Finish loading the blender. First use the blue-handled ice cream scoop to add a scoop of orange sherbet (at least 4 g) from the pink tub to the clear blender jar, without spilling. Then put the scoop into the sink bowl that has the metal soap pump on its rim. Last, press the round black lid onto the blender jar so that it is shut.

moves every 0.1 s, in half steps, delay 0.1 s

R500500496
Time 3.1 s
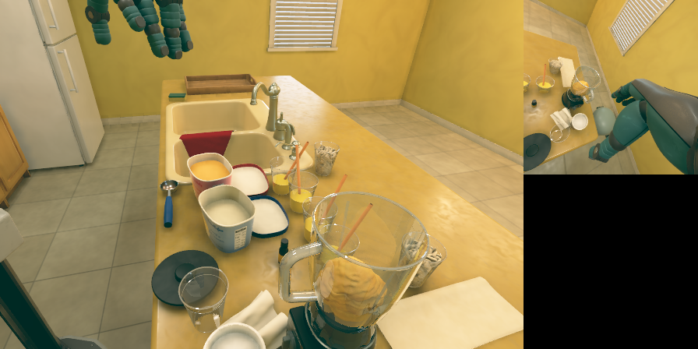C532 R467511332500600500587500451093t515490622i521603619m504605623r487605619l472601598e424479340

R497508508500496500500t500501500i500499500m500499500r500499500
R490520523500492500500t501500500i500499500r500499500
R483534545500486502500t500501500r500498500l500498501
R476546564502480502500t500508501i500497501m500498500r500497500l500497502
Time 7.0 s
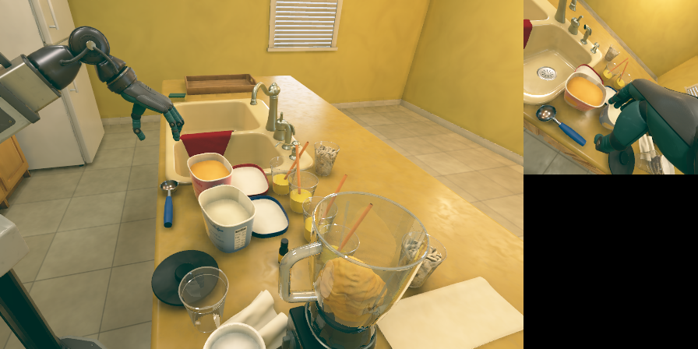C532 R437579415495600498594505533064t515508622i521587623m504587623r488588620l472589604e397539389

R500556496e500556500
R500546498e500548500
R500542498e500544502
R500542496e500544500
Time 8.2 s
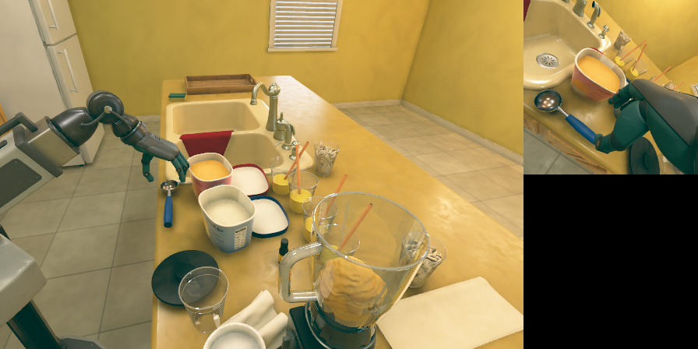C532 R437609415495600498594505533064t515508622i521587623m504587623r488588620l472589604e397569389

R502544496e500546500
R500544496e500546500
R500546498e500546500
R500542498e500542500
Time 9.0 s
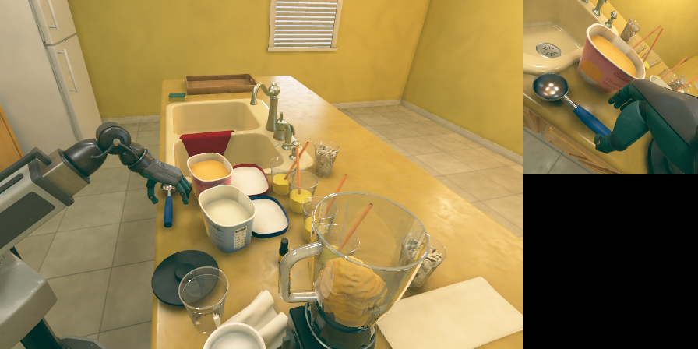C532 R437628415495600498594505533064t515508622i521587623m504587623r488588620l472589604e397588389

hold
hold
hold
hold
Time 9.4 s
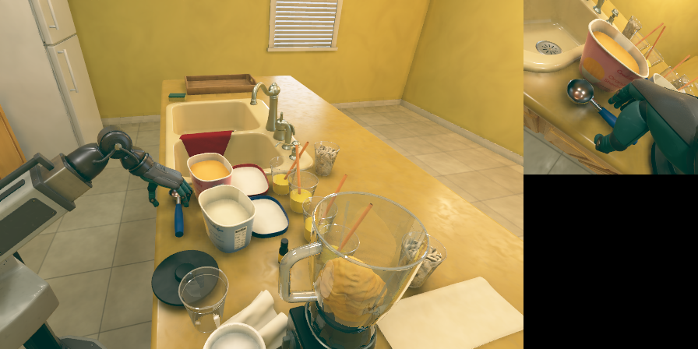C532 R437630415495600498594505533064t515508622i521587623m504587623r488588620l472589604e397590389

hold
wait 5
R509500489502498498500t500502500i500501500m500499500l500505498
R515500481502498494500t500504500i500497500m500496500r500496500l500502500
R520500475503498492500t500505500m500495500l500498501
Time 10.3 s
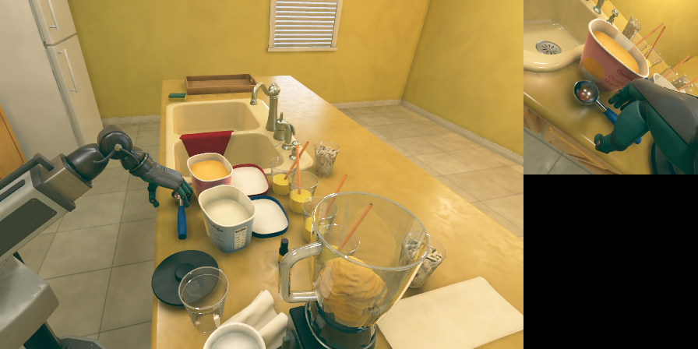C532 R438630415496600498594505534064t515508622i521587623m504587623r488588620l472590604e398590388

R522500475503498492500i500497500m500495500r500496500l500495502
R522500475504498494500i500497500m500495500r500496500l501493502
R522500477504498494500i500496500m500495500r500495500l501492502
R519506479502498494500m500496500l500492502
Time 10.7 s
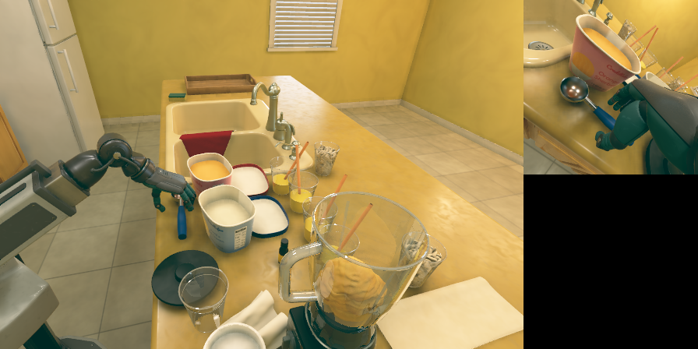C532 R442630410501600500594499535055t515513622i521584623m504581623r488584620l472587605e399591383

R517514483500498494500t500502500i500497500m500497500r500495500
R513522491t500503500i500496500l500499500
R508526497t500503500l500499500
R506528498t500503500i500497500
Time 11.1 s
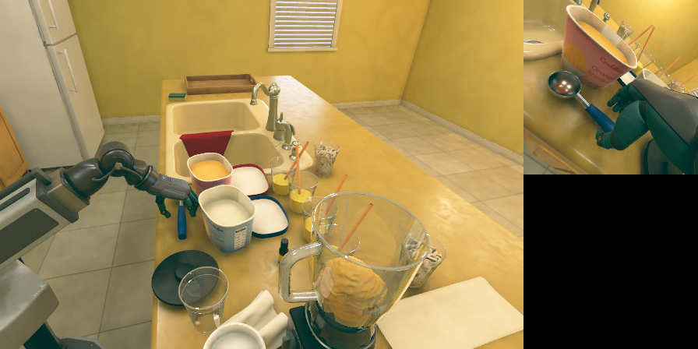C532 R446633407504600501593495537048t515515622i521579623m504577623r488578620l472579607e400595380

R504524498t500499500i500499500
R502514498t500506499i500496500m500498500
Rt499500500i500499500m500499500
Rt500503500i500498500
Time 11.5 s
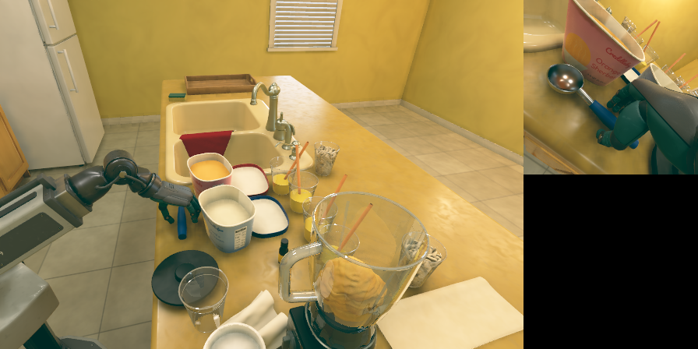C532 R446638407504600501593495536044t516517622i521576623m504576623r488577620l472579607e401599380

Ri500497500m500498500r500498500l500491501
Rt500505500i500493500m500495500r500494500l500488501
Rt500505500i500493500m500495500
Rt500505500i500493500m500495500r500494500l501493500
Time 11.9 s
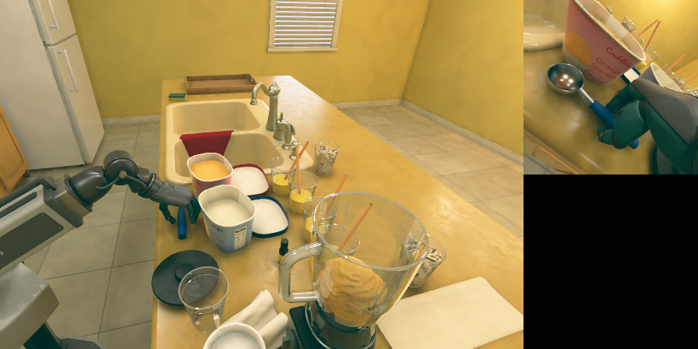C532 R446638408505600501593495536035t515521622i521570623m504572623r488574620l472570608e401599380

Rt500505500i500493500m500495500r500494500l501494500
Rt500505500i500493499m500495500r500494500
Rt500505500i500493499m500495500r500494500l500495500
Rt500505500m500495500r500494500l500495500
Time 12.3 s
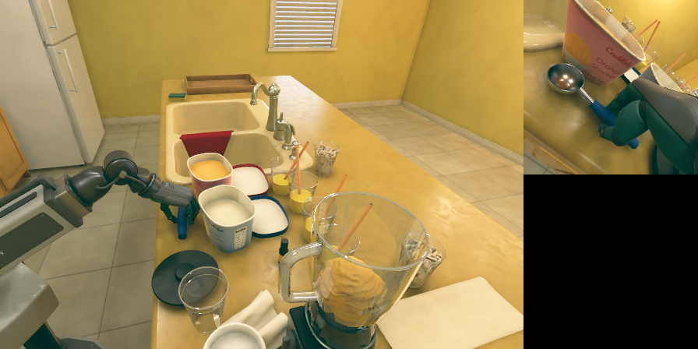C532 R446638408505600501593495536023t515526622i521562623m504566623r488566620l473563608e401599380

Rt500500499i500501500m500495500r500494500l500495500
Rm500495500r500494500l500495499
Rm500495500r500494500l500495499
Rt500510498i500496499m500499499r500496500l500501500
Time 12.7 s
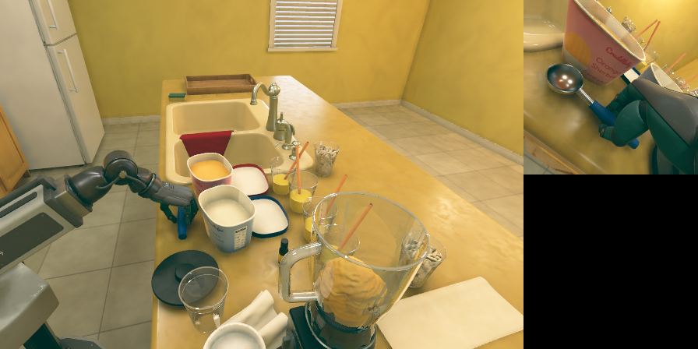C532 R446638408505600501593495536021t515526622i521563623m504561623r488559620l472556607e401599380

Rt502524493i499488497m500497498r500497499
Rt504535486i499483495m500494497r500497499
R502496498t503535484i499481494m500491496r500496498
R500486498i500479493m501489495r501493497l500499500
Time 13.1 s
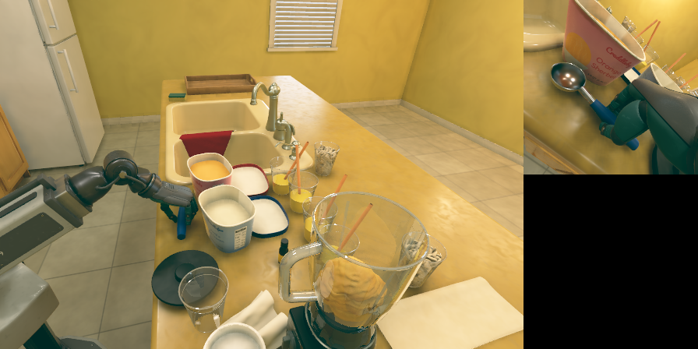C532 R446638408505600501593495536017t516530622i520562623m504561623r487559620l472558607e401599380

R498474496
R494460494
R492448493m500490496r500494498
R492442493
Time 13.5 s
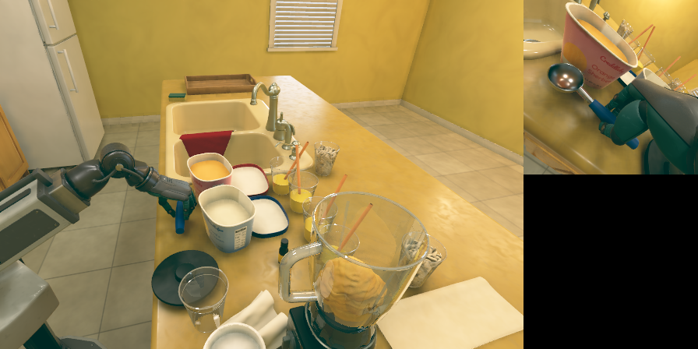C532 R446631407505600501593495536017t517529622i524561623m505560623r488558620l472557607e400595380

R490442493
R492450493502500500500
R494464496
R498482496
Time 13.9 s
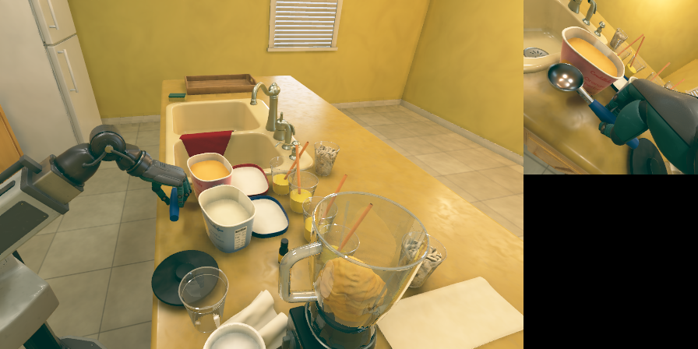C532 R444621406505600502593495536017t517529622i524561623m504560623r487558620l472557607e399585379

hold
R500498498
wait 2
Rt501534484i496479493r501493497
R502488498496500498500
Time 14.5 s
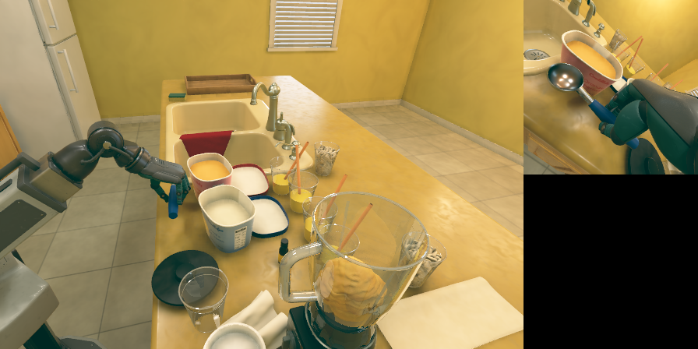C532 R443619406505600502593495536017t517529622i524561623m504560623r487558620l472557607e399583379

R504470498490498497500
R508446501482496495500
R512422503474496492500
R516410505469496490500
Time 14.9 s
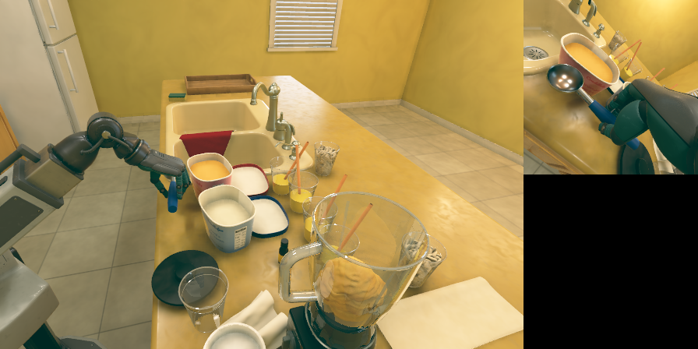C532 R444615406506600497593495537017t517528623i523560622m504560622r487557619l472557607e399578382

R521414509467494488500
R527428512465494488500
R533442514463494487500
R539456517463494487500
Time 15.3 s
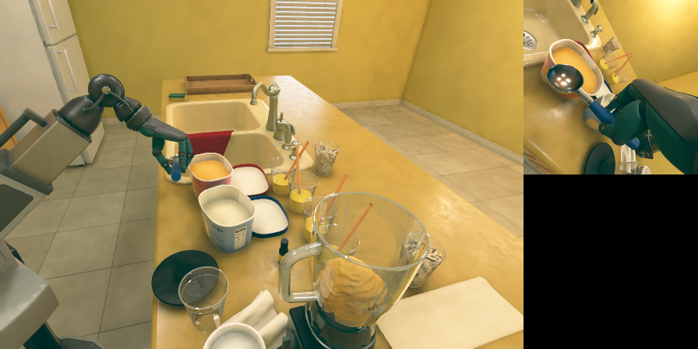C532 R448597407515596475591497542017t517528623i523560622m504559622r487557619l472557607e402562394

R543466517465494488500
R543472519465494488500t501535483i497481493r501495498
R543478521463494487500
R545484523463494487500
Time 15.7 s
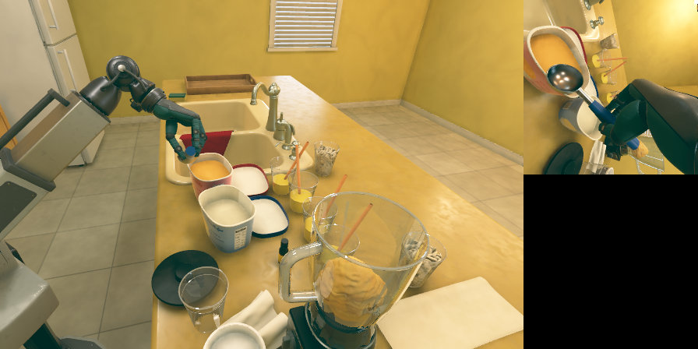C532 R458587411525582448589502546017t516528623i522560622m504559622r487557619l472557607e407558407

R545486523465494488500t501535483i501482494
R542492525465494488500
R538500527465494488500
R530514524467494488500
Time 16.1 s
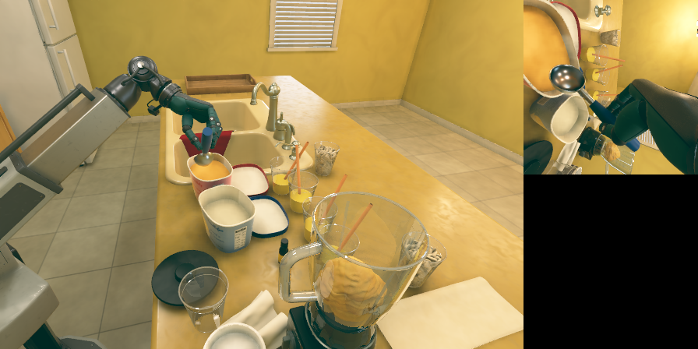C532 R467583416534562429587508548017t516528622i521560622m504559622r487557619l472557607e413560420

R521528519473496490500
R511540513480498493500
R504542506488498493500
R498538506492500495500
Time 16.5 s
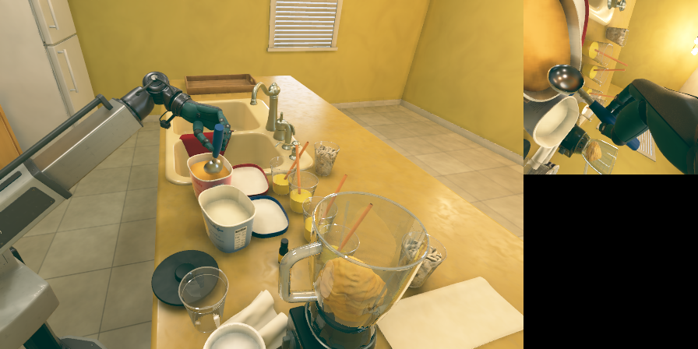C532 R472588420539543419587512548017t516528622i521560622m504560622r488557619l472557607e415571429

R493534510494500498500
R491524513
R489510515
R491500515
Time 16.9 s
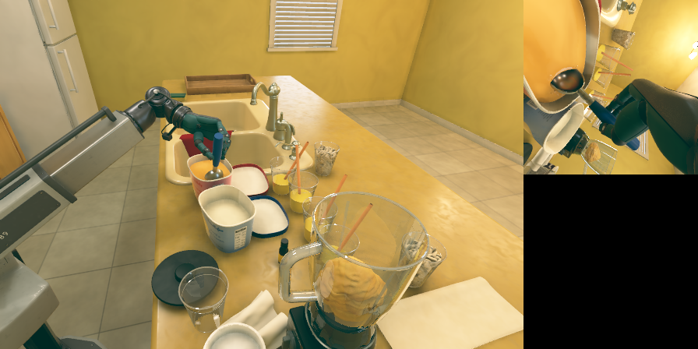C532 R471595423541538417587512548017t515528622i521560622m504560622r487557619l472557607e413579432

R491498515
R491500515500500500500
R491500515
R491498515
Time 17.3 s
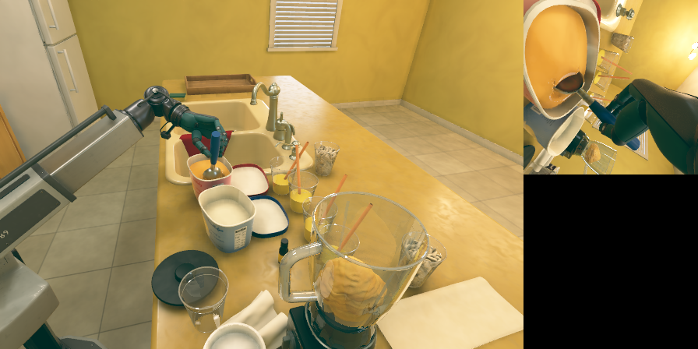C532 R469595426541538417587512548017t515528622i521560622m504560622r487557619l472557607e411580436

R491498515
R491498515
R491500515
R491500515
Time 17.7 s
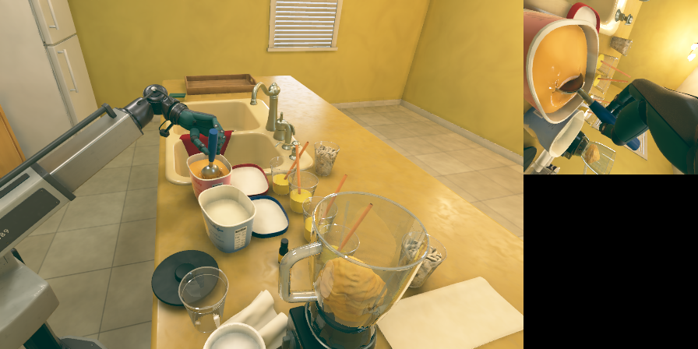C532 R467595431541538417587512548017t515528622i521560622m504560622r487557619l472557607e410580439

R493500516
R493498512504500500500t501536483i499481494m501492497r501496499
R495496508508500503500
R500496500514500507500
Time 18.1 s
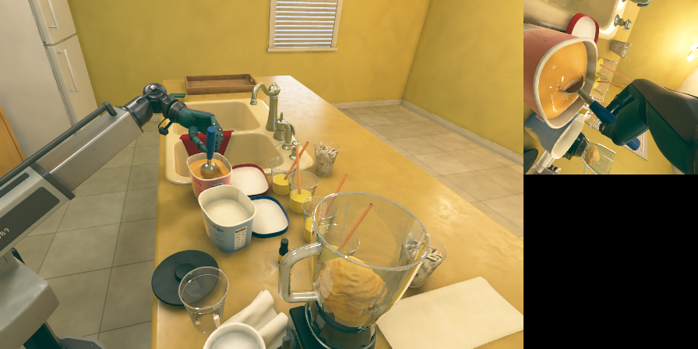C532 R465596434541538417587512548017t515528622i521560622m504560623r488557619l472557607e408580442

R505494490521500511500
R507490482525500514500i497481493m500491496r501493497
R509486479527500514500
R511482479527500516500
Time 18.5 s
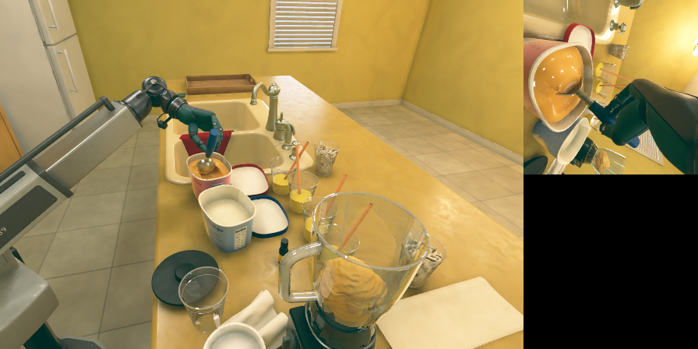C532 R465595434538550422586511549017t515528622i523560622m505560623r488559620l472557607e410574438

R514476477529500516500i500481494r500495498
R514474473531500516500
R516476469533500516500
R516478467533500516500
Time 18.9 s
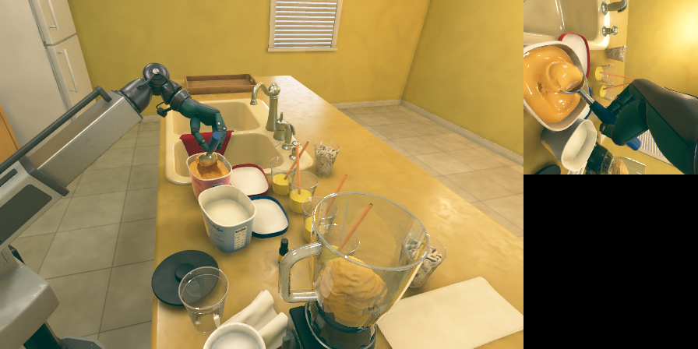C532 R468592430531571437585510552017t515529622i519560622m504560623r488558619l472557607e416563428

R516482469533502518500
R514484473529502516500
R511488481521500511500
R505492486514500507500
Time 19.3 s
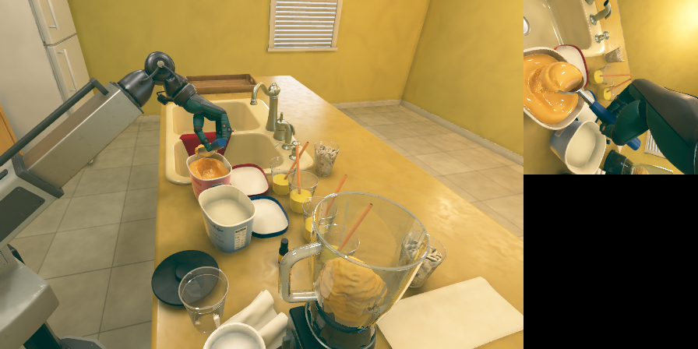C532 R470589425521586453584508553017t515529622i520560622m504560623r488558619l472557607e423555415

R503496492
R502498496502500500500
hold
hold
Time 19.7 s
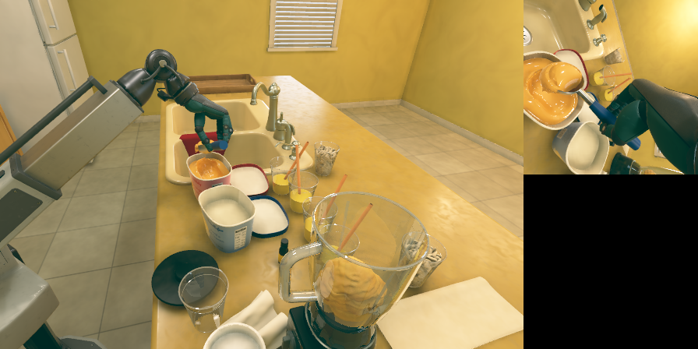C532 R471588424518590461584507554017t515529622i520560622m504560623r488558619l472557607e425553412

hold
hold
hold
hold
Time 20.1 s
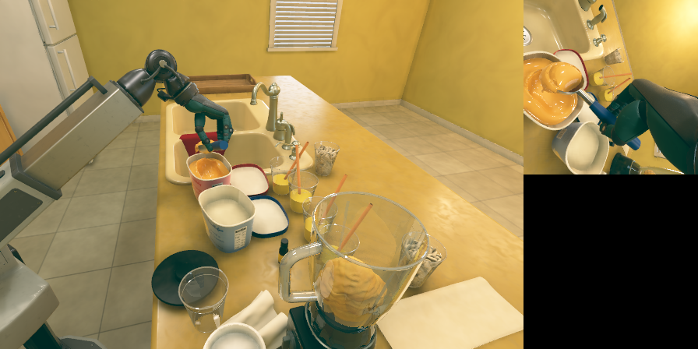C532 R471588424518590461584507554017t515529622i520560622m504560623r488558619l472557607e425553412

hold
hold
hold
hold
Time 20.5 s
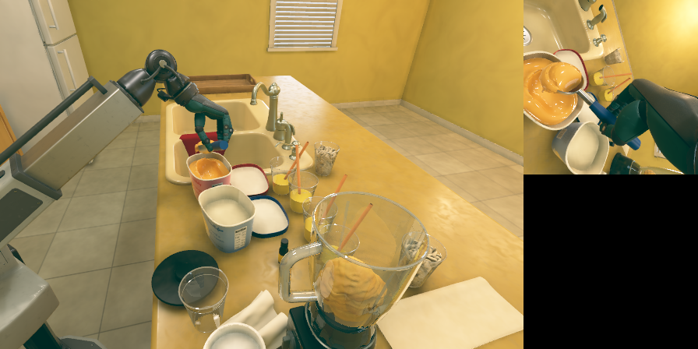C532 R471588424518590461584507554017t515529622i520560622m504560623r488558619l472557607e425553412

hold
hold
Rt503536482r500496499
hold
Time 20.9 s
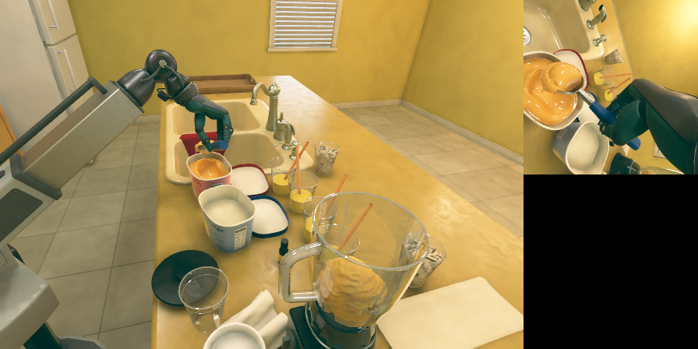C532 R471588424518590461584507554017t515529622i520560622m504560623r488558619l472557607e425553412

hold
hold
hold
hold
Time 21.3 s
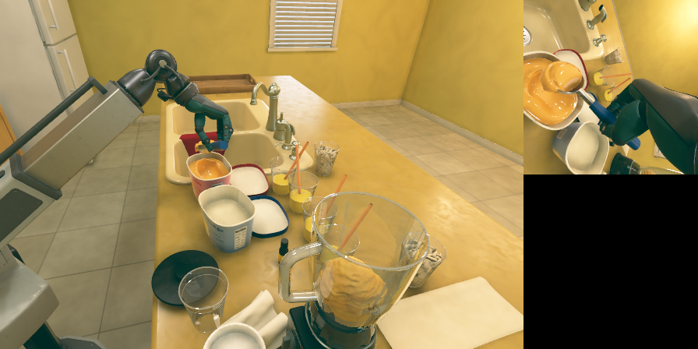C532 R471588424518590461584507554017t515529622i520560622m504560623r487558620l472557607e425553412

hold
hold
hold
hold
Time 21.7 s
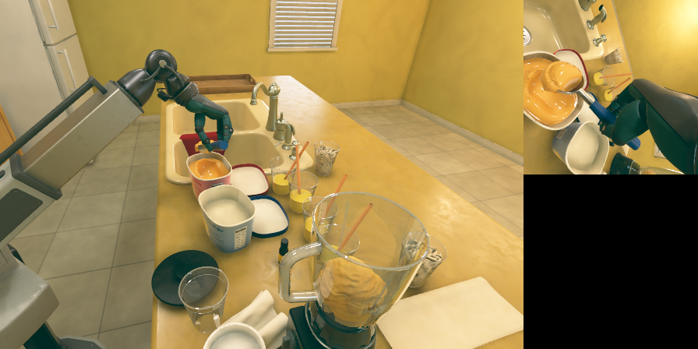C532 R471588424518590461584507554017t515529622i520560622m504560623r487558620l472557607e425553412

hold
hold
hold
hold
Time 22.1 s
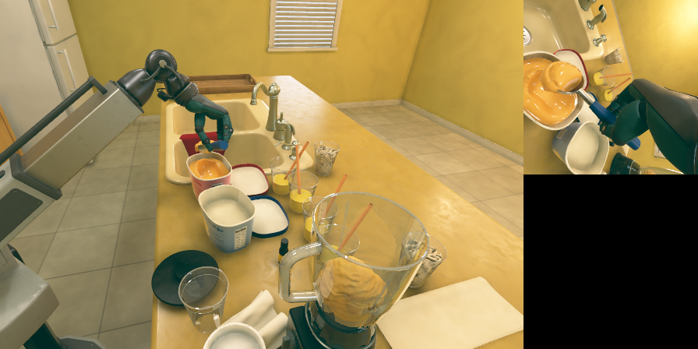C532 R471588424518590461584507554017t515529622i520560622m504560623r487558620l472557607e425553412

hold
R500496498
R500490498e500492504
R500482496e500484502
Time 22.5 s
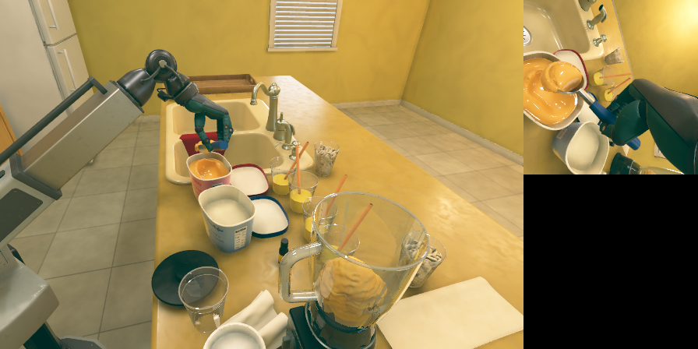C532 R471588424518590461584507554017t515529622i520560622m504560623r487558620l472557607e425553412

R500472496e500474502
R500464496e502464502
R502454498e502456504
R502448498e502450504
